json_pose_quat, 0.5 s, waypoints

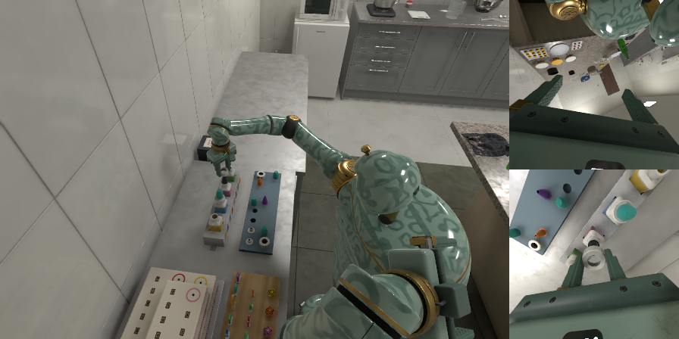R 515 -457 1007, 1 0 -100, 78 62 0, 38. L 183 264 1436, -84 -25 -48, -5 -84 54, 110. Base. Camera 483 421 1846, -8 -72 -69, -99 11 0
{"right": {"position": [0.515, -0.457, 1.007], "rotation": [0.003, 0.436, 0.900, 0.001], "gripper": 0.038}, "left": {"position": [0.183, 0.264, 1.436], "rotation": [0.234, 0.846, -0.157, -0.452], "gripper": 0.110}, "base": [0.000, 0.000, 0.000]}

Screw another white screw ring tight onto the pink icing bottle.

{"right": {"position": [0.514, -0.456, 0.991], "rotation": [0.000, 0.438, 0.899, 0.000], "gripper": 0.033}}
